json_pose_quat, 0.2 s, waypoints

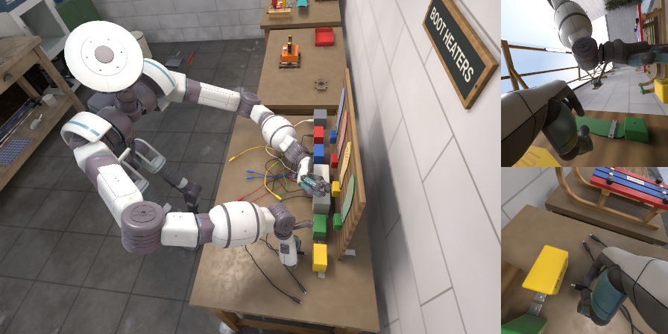R 894 -197 30, 16 42 -89, 11 -91 -41, 0, tips 24 43 133, 27 68 136, 9 56 79. L 952 -24 254, 93 -36 -6, 26 78 -57, 11, tips 24 -36 133, 26 -80 136, 9 -54 93. Base. Camera 993 -601 1127, -32 54 -78, 92 38 -11
{"right": {"position": [0.894, -0.197, 0.030], "rotation": [0.213, -0.972, -0.039, -0.090], "gripper": 0.000, "thumb": [0.024, 0.043, 0.133], "index": [0.027, 0.068, 0.136], "middle": [0.009, 0.056, 0.079]}, "left": {"position": [0.952, -0.024, 0.254], "rotation": [0.606, -0.086, 0.723, -0.320], "gripper": 0.011, "thumb": [0.024, -0.036, 0.133], "index": [0.026, -0.080, 0.136], "middle": [0.009, -0.054, 0.093]}, "base": [0.000, 0.000, 0.000]}

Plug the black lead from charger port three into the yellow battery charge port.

{"right": {"position": [0.897, -0.196, 0.023], "rotation": [0.213, -0.972, -0.035, -0.095], "thumb": [0.026, 0.054, 0.128], "index": [0.029, 0.057, 0.129], "middle": [0.009, 0.055, 0.079]}, "left": {"position": [0.952, -0.027, 0.256], "rotation": [0.606, -0.085, 0.723, -0.320], "middle": [0.009, -0.055, 0.093]}}
